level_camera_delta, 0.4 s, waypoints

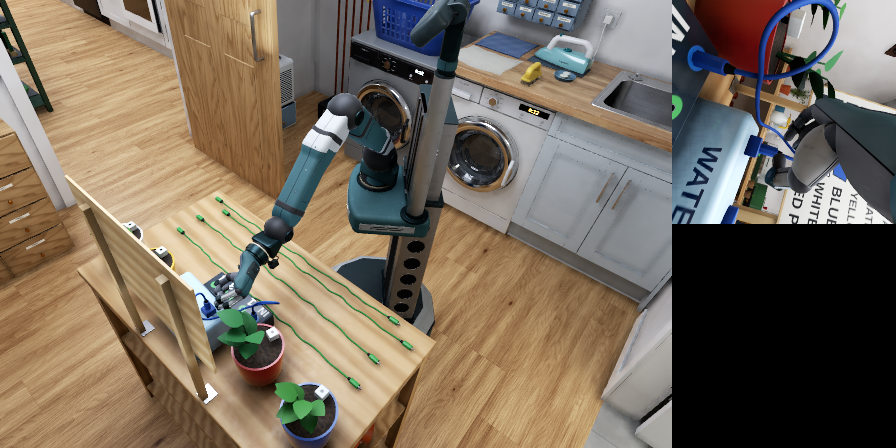R -265 886 662, -87 41 -26, 21 -16 -96, 13, tips 17 27 106, 17 67 107, 6 43 74. Base. Camera 1038, 3 69 73, 100 -4 0

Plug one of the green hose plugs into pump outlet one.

R510470580504508490500t500500501i500500501m500500501 B500500500
